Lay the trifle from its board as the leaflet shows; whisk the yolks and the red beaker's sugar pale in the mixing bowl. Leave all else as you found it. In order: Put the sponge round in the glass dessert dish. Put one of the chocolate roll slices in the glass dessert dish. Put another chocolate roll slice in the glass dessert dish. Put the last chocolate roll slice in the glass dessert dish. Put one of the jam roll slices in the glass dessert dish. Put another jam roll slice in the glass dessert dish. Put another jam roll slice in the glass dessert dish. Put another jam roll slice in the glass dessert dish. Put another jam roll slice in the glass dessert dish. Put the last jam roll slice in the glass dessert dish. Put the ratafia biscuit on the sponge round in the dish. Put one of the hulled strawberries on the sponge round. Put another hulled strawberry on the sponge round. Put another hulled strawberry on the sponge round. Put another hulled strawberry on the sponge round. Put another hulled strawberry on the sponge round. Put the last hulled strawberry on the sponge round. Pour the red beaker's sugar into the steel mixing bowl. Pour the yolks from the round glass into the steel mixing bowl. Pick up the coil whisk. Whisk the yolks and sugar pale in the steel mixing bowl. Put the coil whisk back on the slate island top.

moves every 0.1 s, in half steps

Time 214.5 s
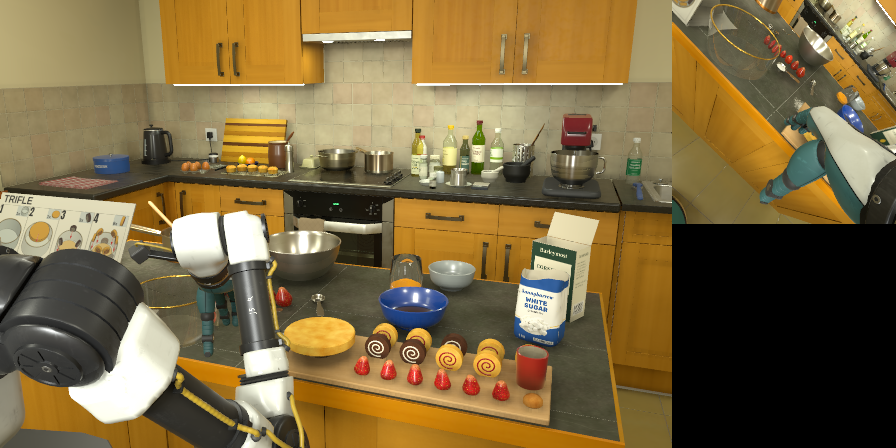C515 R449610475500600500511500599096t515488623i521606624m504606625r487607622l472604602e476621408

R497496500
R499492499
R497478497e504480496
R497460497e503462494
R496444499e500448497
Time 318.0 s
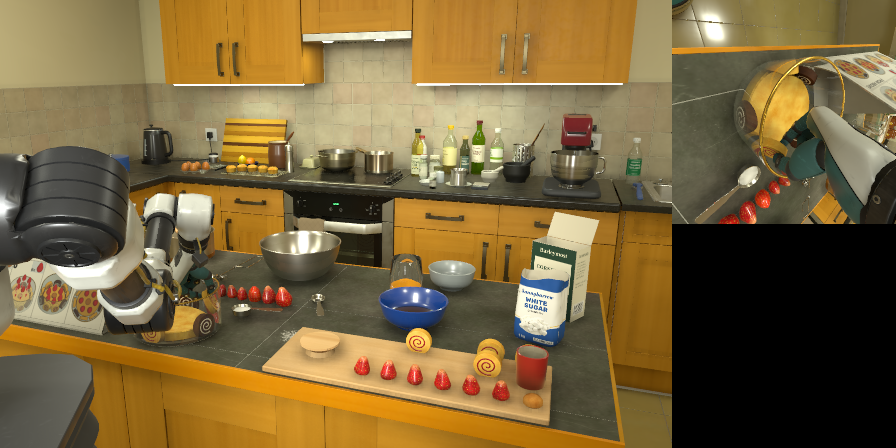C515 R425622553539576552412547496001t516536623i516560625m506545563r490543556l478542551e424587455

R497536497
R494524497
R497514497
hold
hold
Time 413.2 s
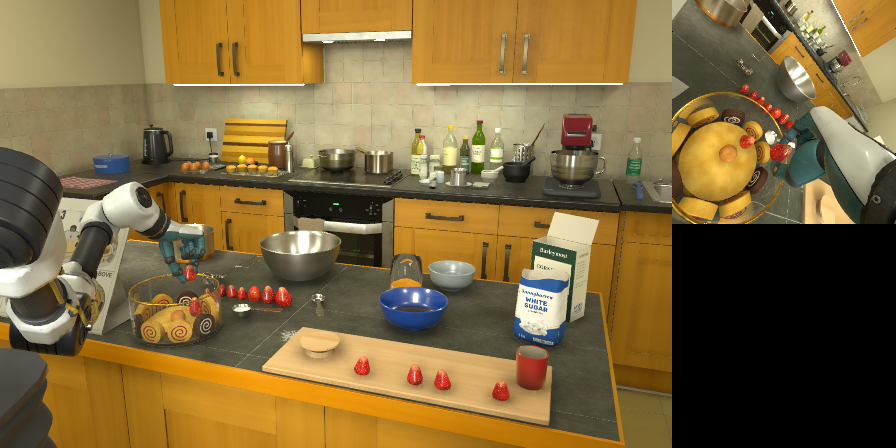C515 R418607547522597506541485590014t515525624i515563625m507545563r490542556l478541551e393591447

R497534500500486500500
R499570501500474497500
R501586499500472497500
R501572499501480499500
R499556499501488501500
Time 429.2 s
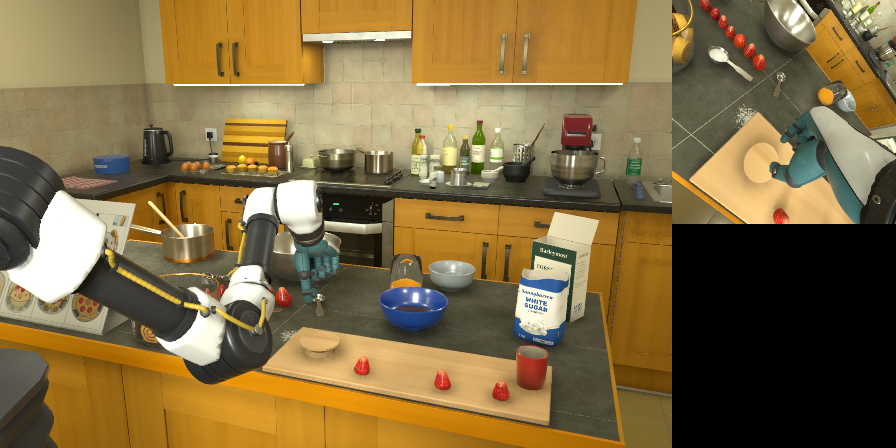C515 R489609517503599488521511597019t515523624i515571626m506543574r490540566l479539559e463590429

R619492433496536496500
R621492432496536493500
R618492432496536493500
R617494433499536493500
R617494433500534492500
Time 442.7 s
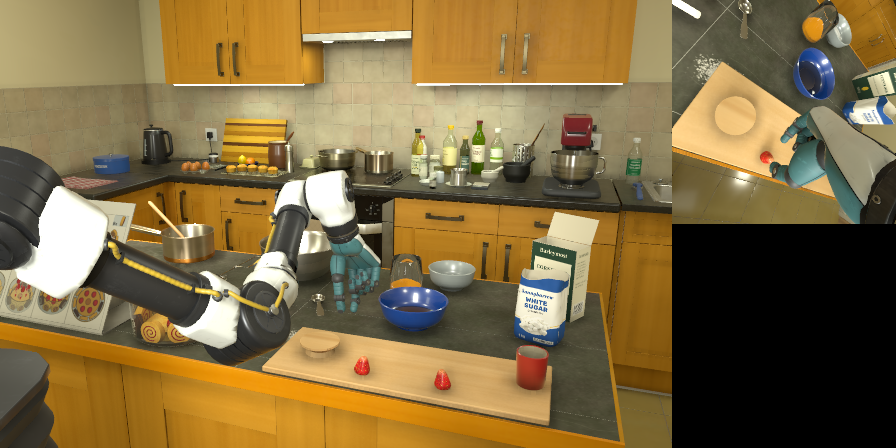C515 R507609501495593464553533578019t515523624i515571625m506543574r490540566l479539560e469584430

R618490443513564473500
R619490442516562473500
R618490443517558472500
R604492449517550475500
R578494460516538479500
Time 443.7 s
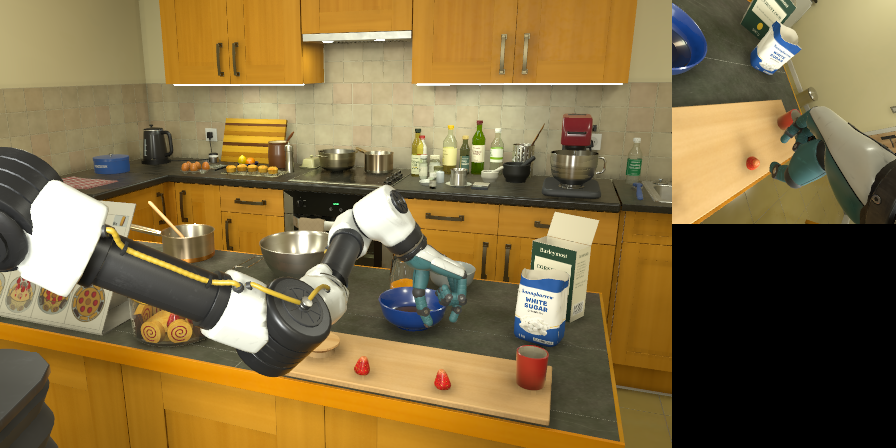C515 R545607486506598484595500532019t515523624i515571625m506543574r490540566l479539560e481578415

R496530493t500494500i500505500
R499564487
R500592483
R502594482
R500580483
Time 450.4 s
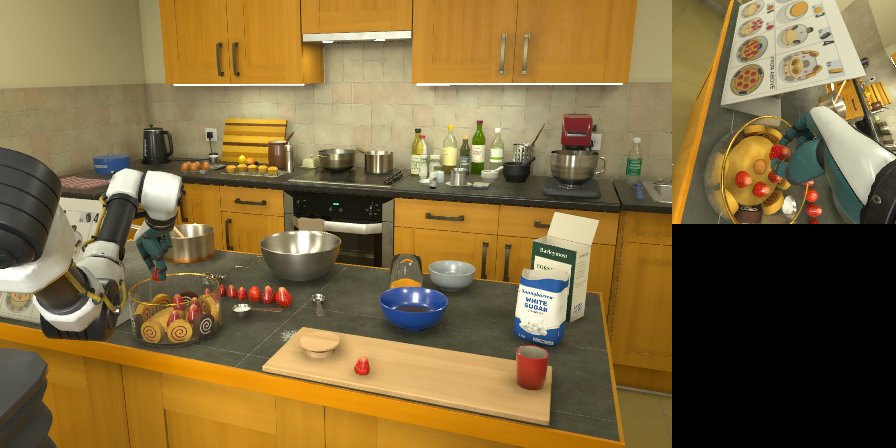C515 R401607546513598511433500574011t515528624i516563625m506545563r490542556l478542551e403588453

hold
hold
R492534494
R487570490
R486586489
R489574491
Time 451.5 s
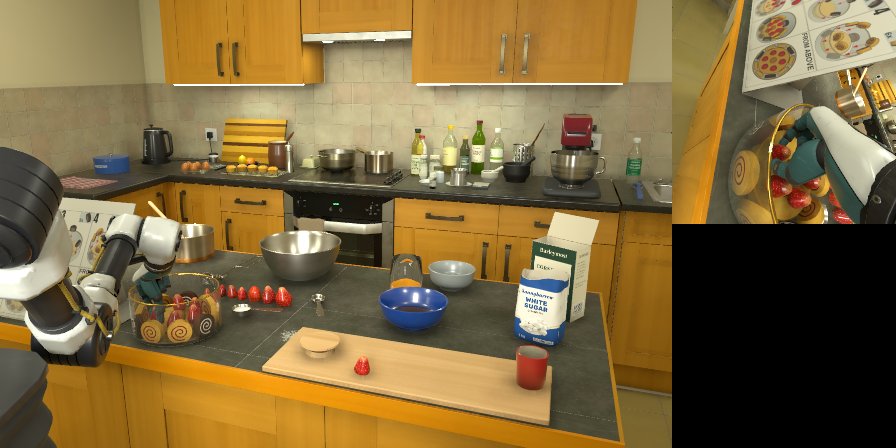C515 R399630544513599511433500574011t515528624i516563625m506545563r490542556l478542551e402595446

R499500499
hold
hold
Rt500504499i500496499
Rt499500500i500499500
Rt500498500i500502500
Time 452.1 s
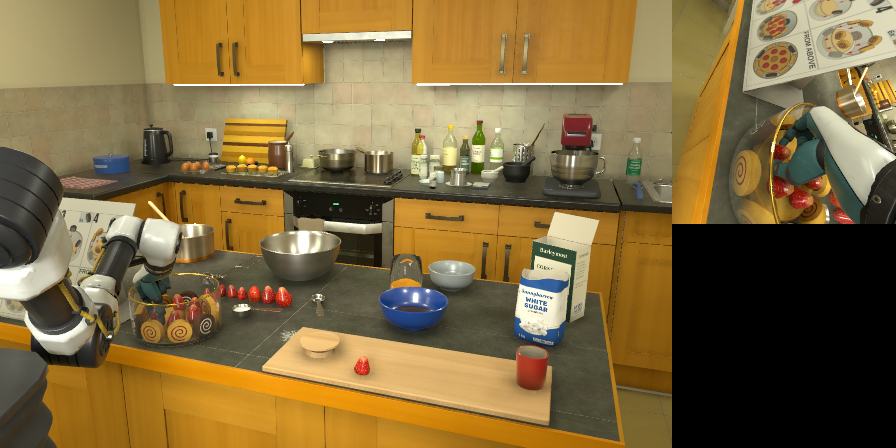C515 R399630544513598511433500575012t515527624i515564625m506545563r490542556l478542551e402595446

Rt500496500i500504500
Rt500496500i500505500
Rm500500501r500500501
Rt500499500i500503500m500499505r500498503l500500503
Rm500500506r500498506l501498505
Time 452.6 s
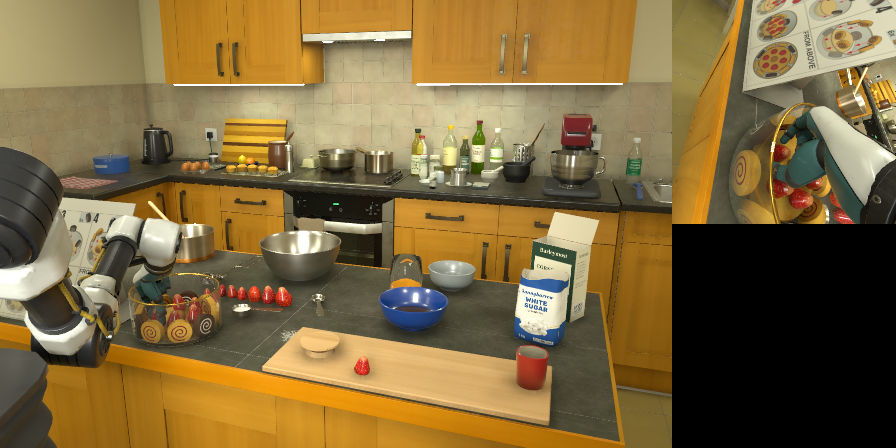C515 R399630544513598511433500575019t515523624i515570625m506544566r490541558l478542553e402595446

Rm500500506r500499504l500499503
Ri500501500m500500506r500500503l501498504
R497482497m500499504r500500502l501499504
R499458499m500499503l501499503
R510428499500506500500m500500502r500500502l500500502
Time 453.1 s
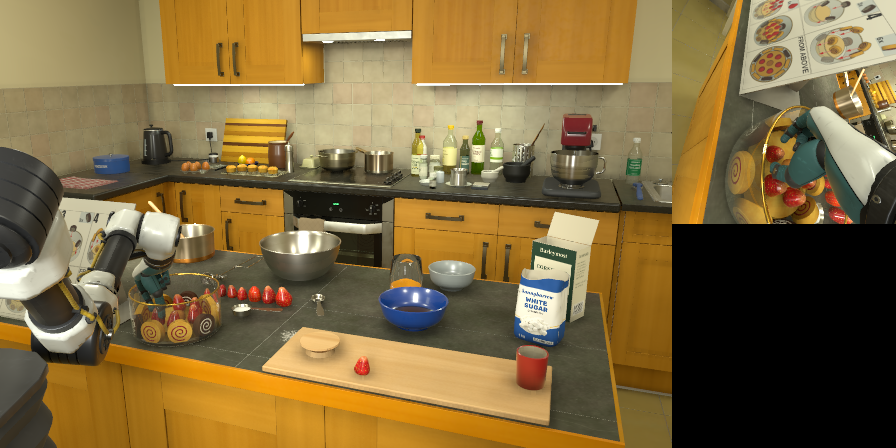C515 R399627544513598511433500575019t515523624i515571625m506543573r490540563l479539558e402595446

R533406493496514501500r500500502
R562412481489530503500
R594444464483550506500r500500502
R614476450480564505500
R622488444482570504500
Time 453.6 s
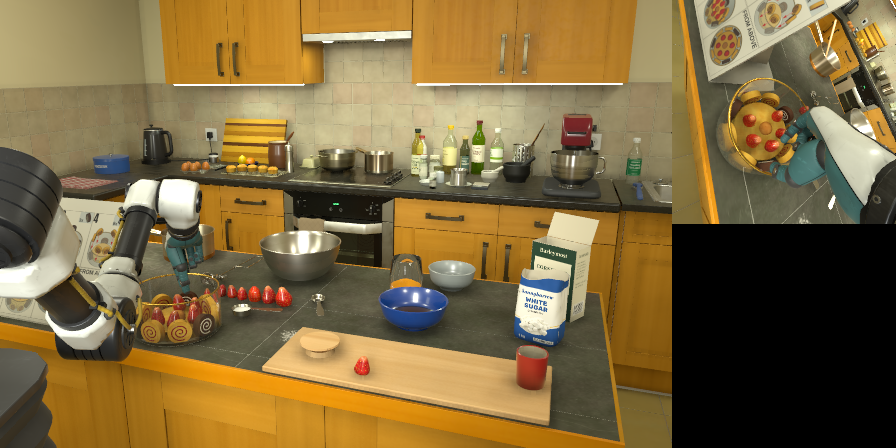C515 R421611537511599495466508594019t515523624i515571625m506544574r490540566l479539559e410594448

R621490443486570503500
R621492443489570500500
R622492442493570499500
R622492442494568497500
R621490440499566496500
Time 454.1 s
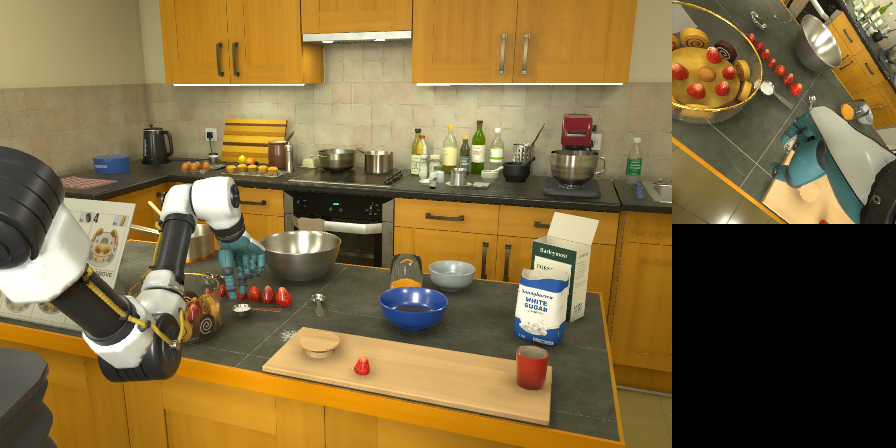C515 R452610522503599484525515596019t515523624i515571625m506544574r490540566l479539559e428599442

R621490440503566494500
R621490437506566492500
R618492440510562490500
R618492437513560487500
R618490437514558486500
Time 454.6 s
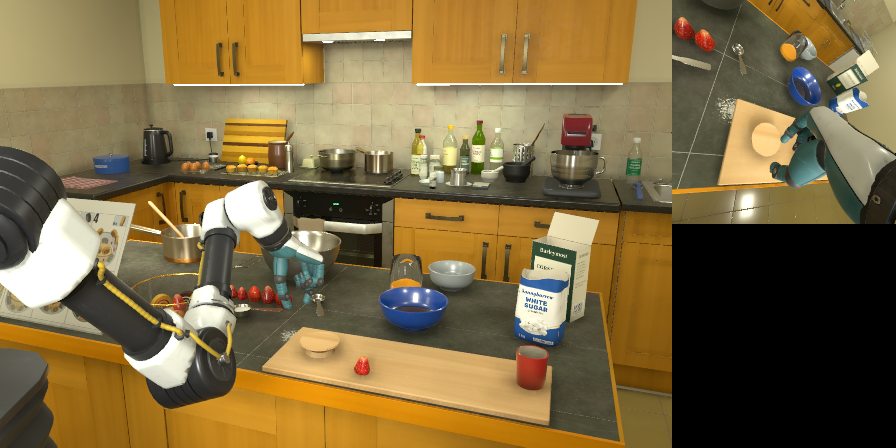C515 R483608507503599490573504568019t515523624i515571625m506544574r490540566l479539559e449600429

R618490437519556485500
R616490439521554485500
R601492446521546485500
R578492457517534486500
R548494472513520490500
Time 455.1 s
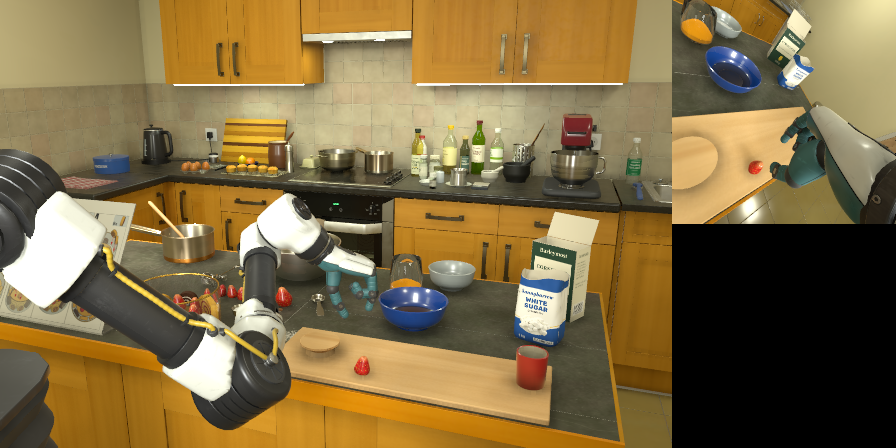C515 R509607495514599504593486534019t515523624i515571625m506544574r490540566l479539559e469595412

R520494489506510494500
R503496497
hold
hold
hold
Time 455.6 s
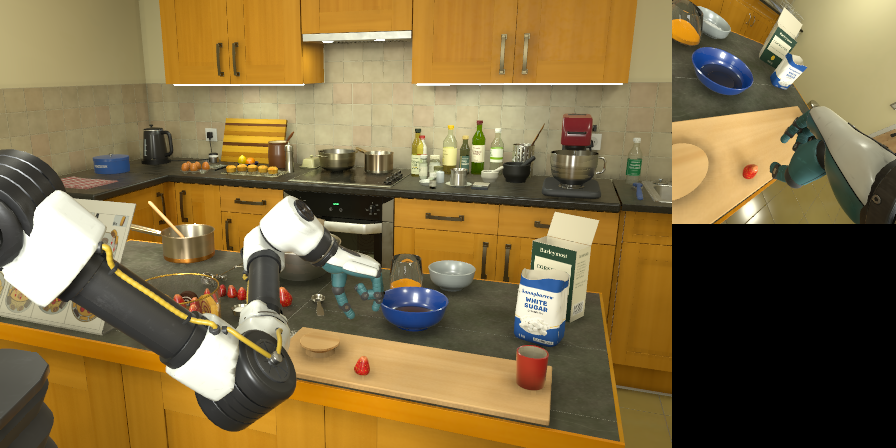C515 R511607494515599505593484532019t515523624i515571625m506544574r490540566l479539559e471593409

R497532497t501495500i500505500
R497566497
R494592497t500495500
R496594499500500500500
R496584499
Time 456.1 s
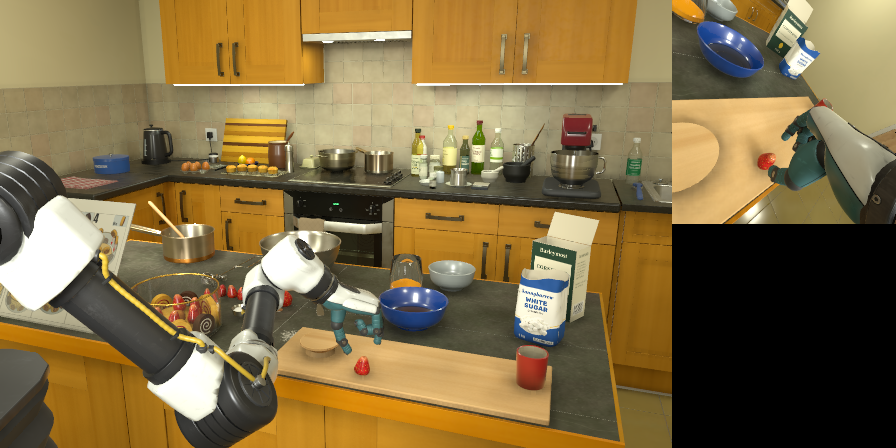C515 R510626494515599504594485532027t515517624i515576625m506544574r490540566l479539559e465599406

R497560497
R499540499
R499524499
R497512500
hold
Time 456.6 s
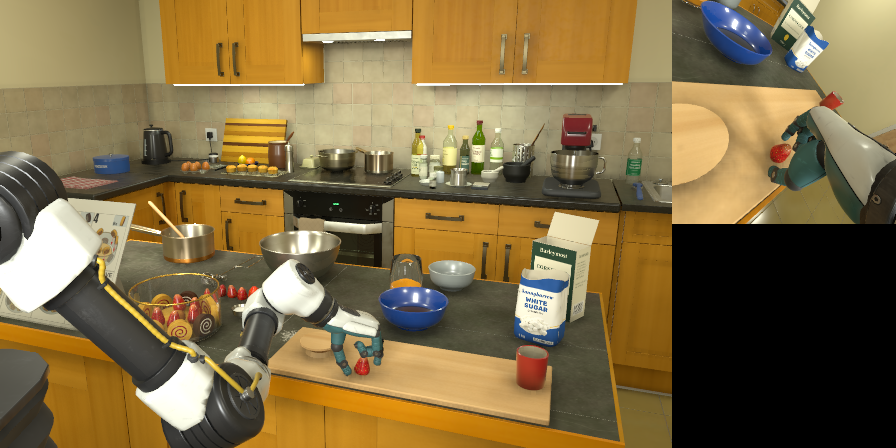C515 R510634494515599505594484532027t515517624i515576625m506544574r490540566l479539559e461602405

hold
Rt500506500i500495500
hold
Ri500495500
Rt500504500i500495500
Rt500504500i500495500
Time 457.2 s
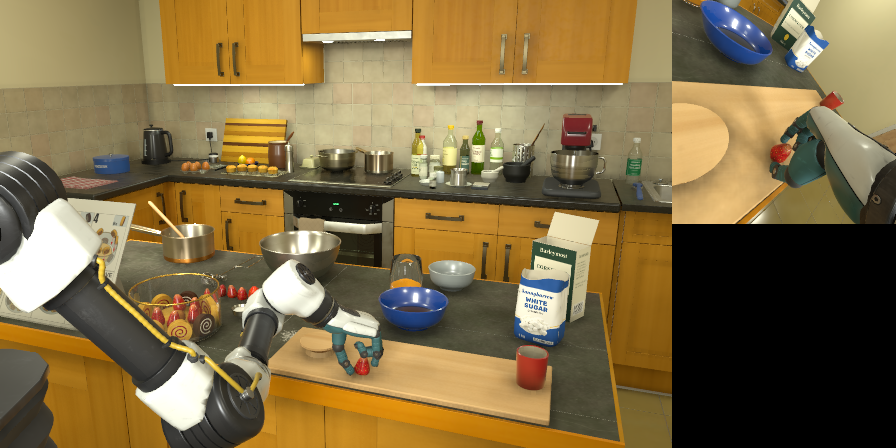C515 R510634494515599505594484532019t515523624i515570626m506544574r490540566l479539559e461602405

Ri500495500
Rt500504500i500495500
Rt500504500i500497500
Rt500503499i500496499
Rt501507498i501492497m500500498r500500498l500500498
R499494499t501508498i501491497m500500497r500500497l501500497
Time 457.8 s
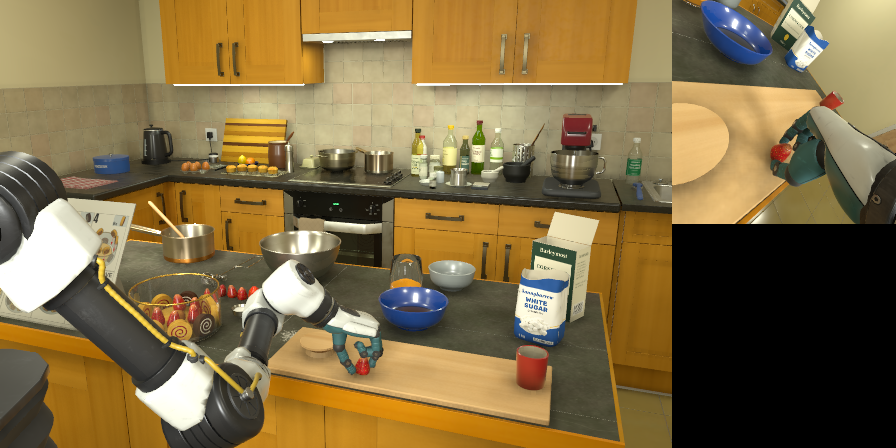C515 R510634494515599505594484532013t515526624i515565625m506544574r490540566l479539559e461602405

R499474499t501509498i501491498m500500497
R493450501500498500500t500509498m500500497r500500497l501501497
R472426517494490506500i501493498m500500497r500500497
R445414532489480511500m500500497l500500498
R416422552484466518500m500500497r499500497l500500498
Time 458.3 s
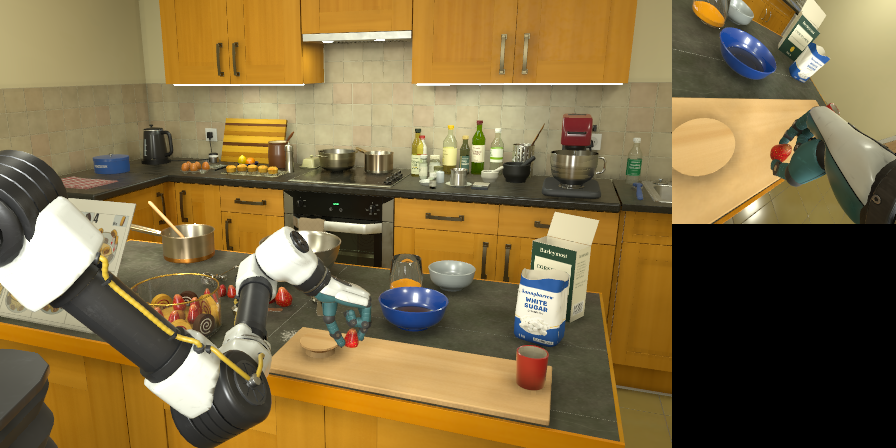C515 R503620498510600501591491541012t515527624i515564625m507544568r491540561l479540554e463600410

R395442561481456521500
R385458568483450522500m500500497r500501497l500501498
R382464568487448521500
R383468567490444518500m500500497r500501498l500501498
R382472565493440518500
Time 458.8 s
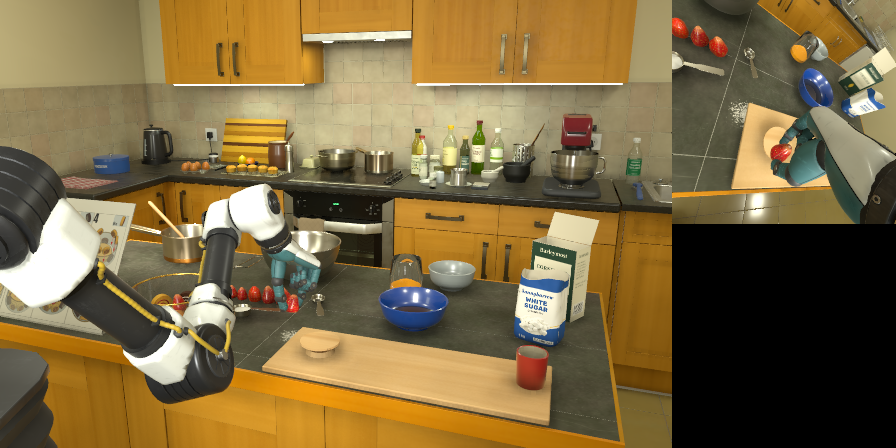C515 R474611514495599489563512577012t515527624i515565625m507544564r490541557l478541552e448599431

R382474565497438517500
R379476565500438514500m500501499r500501499
R379478565506436511500
R378480564510434510500
R378484564514432509500
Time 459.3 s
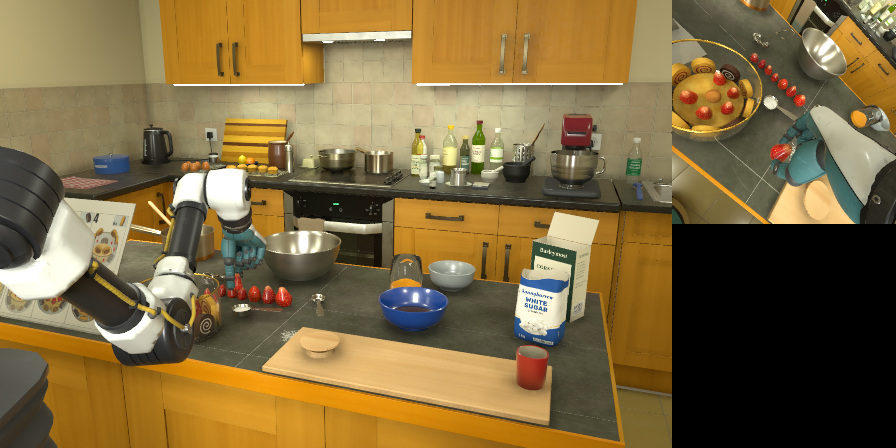C515 R446606529491599486516515598013t515527624i515565625m507545563r490542556l478541551e431595446

R378486564518434507500
R378490564521432504500
R378494561524432504500
R379498560528434503500
R384502558531436503500
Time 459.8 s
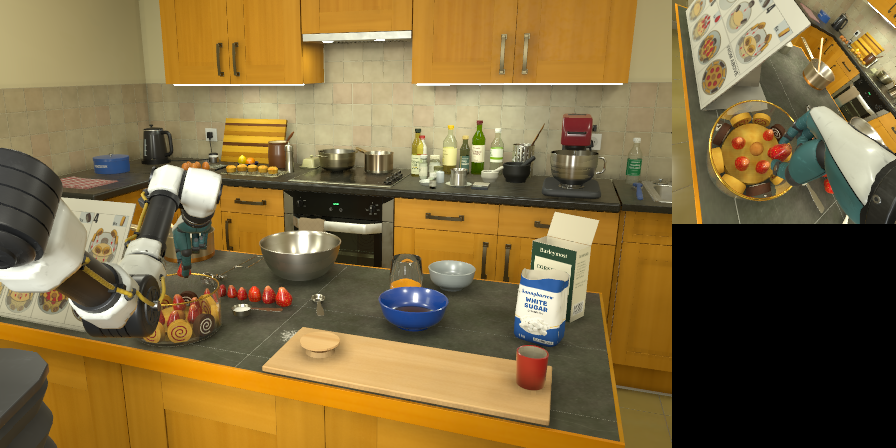C515 R413605548492600501452495588013t515527624i515565625m507545563r490542556l478541551e417588454

R403508547528448500500
R432510533523464500500
R463508517513480502500
hold
hold
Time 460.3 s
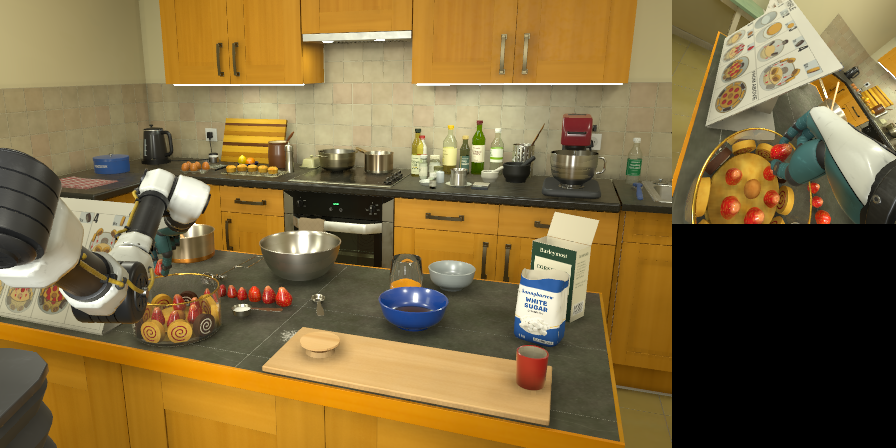C515 R400607555489599511434484573013t515527624i515565625m507545563r490542556l478541551e412583457

R500498497
hold
R493518499
R487554501
R484580501
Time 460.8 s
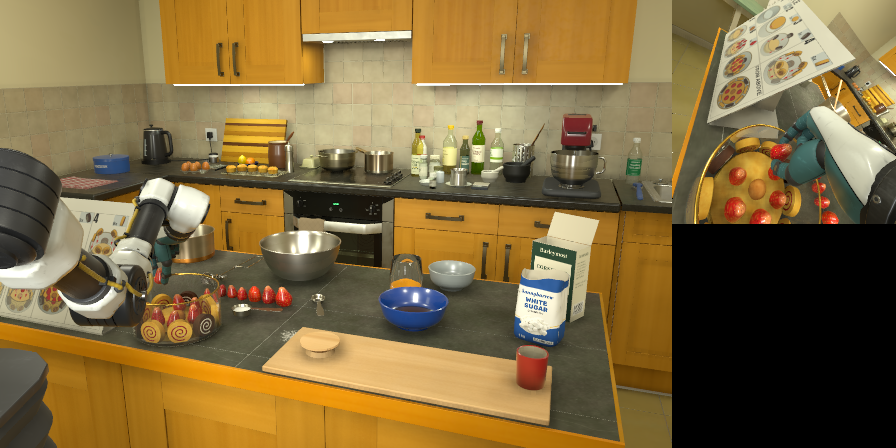C515 R400612555489599511434484573013t515527624i515565625m507545563r490542556l478541551e412584457

R484580501
R489566500
R493550499
R497534497
R497520497
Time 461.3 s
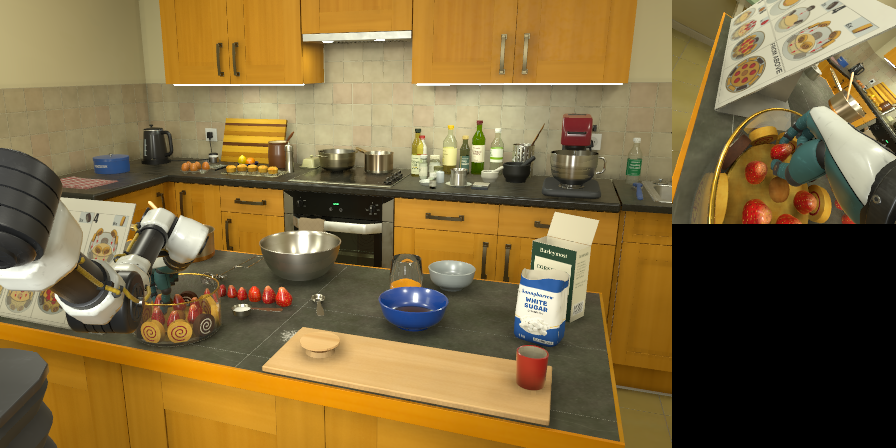C515 R398628555489599511434484573013t515527624i515565625m507545563r490542556l478541551e411586455

R500512497
R499502499501500499500
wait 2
R497496497
Rt501507499i501495499r500501500
Rt500502500i500498500
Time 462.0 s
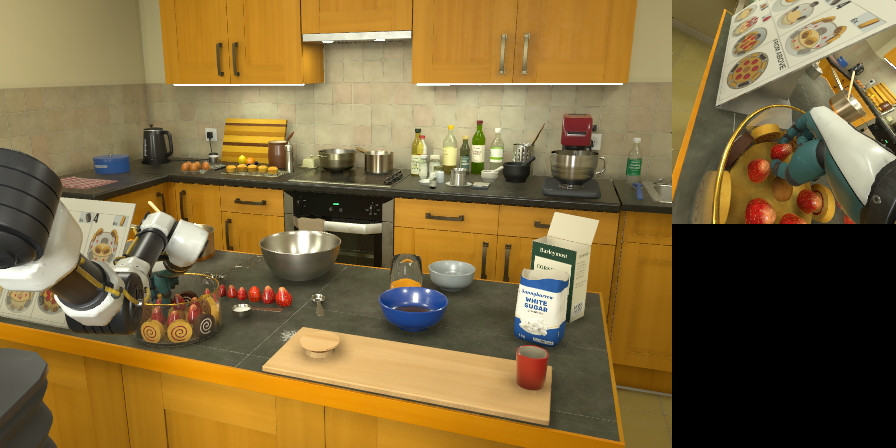C515 R398630555490599512434484573013t515527624i516565625m507545563r490542556l478541551e411587455

Rt500499500i500501500r500499500
Rt500497500i500503500r500499500
Rt500497500
hold
Ri500502500m500499504r500499502l500499502
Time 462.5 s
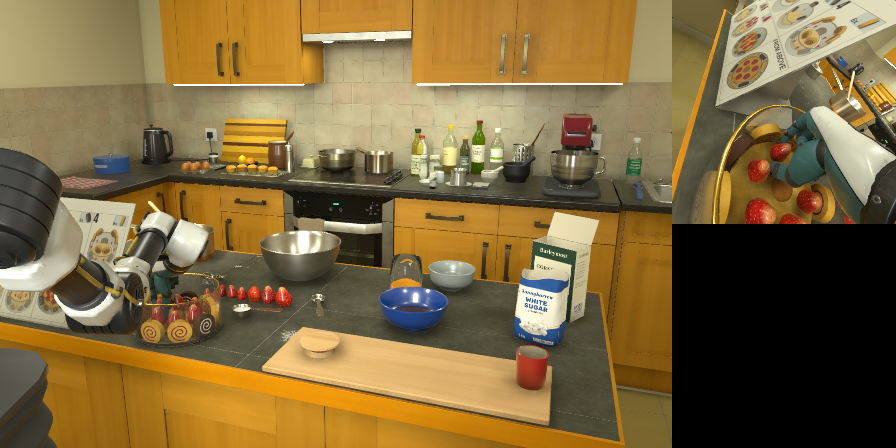C515 R398630555490599512434484573018t515523624i515568625m507545563r490542556l478541551e411587455

Rm500498507r500499506l500498505
Ri499502500m500498507l500499504
Rm499500506
R499492499i500501500m499501505r500500502l500500502
R499470499m500500502r500500502
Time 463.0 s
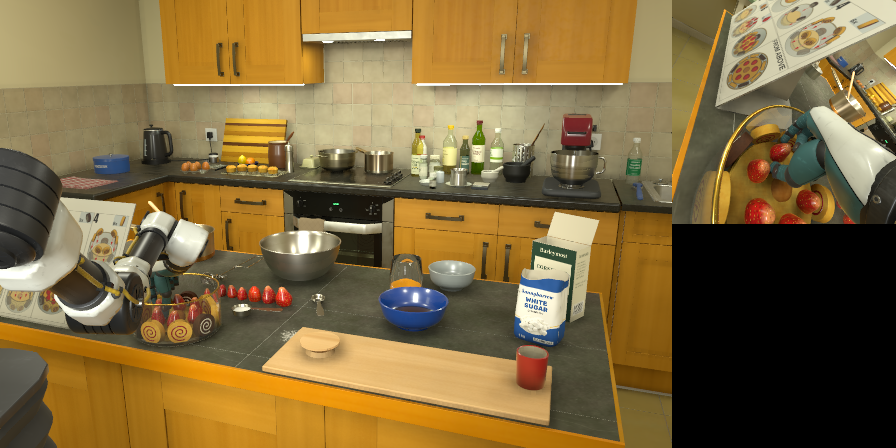C515 R398629555490599512434484573019t515523624i515571625m506543573r491541563l478540556e411587455

R500442497m500500502
R504412493r499500502l501500502
R509402492r499500502
R509428494m500501501r500500502
Rl500500501
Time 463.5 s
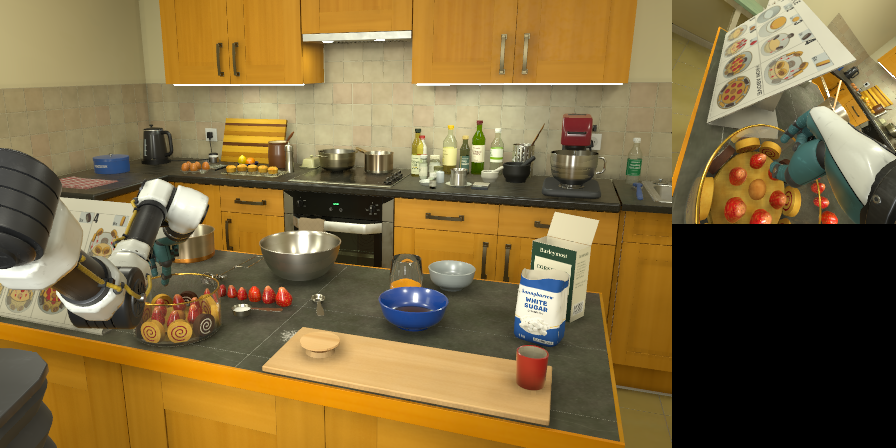C515 R400612554490599512434484573019t515523624i515571625m506543574r490541566l479540559e411585456

hold
hold
R497496497
hold
Rt500496501i500505501m500500504r500499501
Rt500486502i501513502m499501519r500497512l501498506
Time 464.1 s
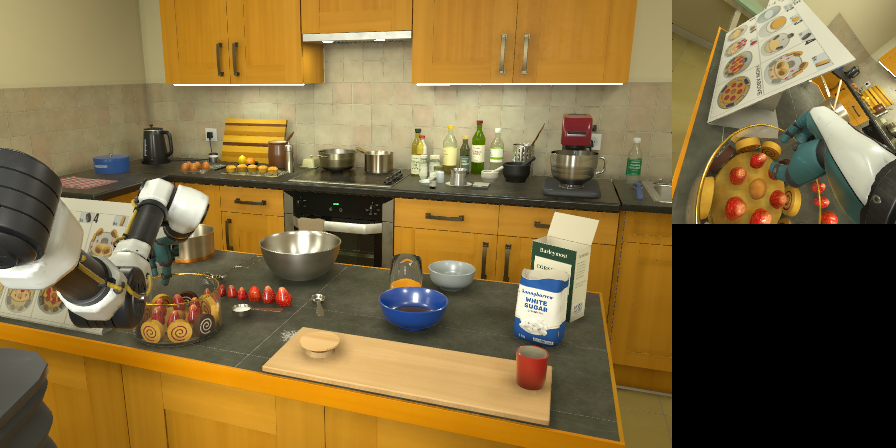C515 R400612555490599512434484573019t515523624i515571625m506544574r490541566l478540559e412585456

Rt500474501i502527501m498522542r498508537l501500526
Rt500471498i503528498m497555545r497539553l497523546
Rt500478496m499553529r496565541l491557539
Ri504509498m500536508r498550519l492562516
Rm500518500r501527501l497538498
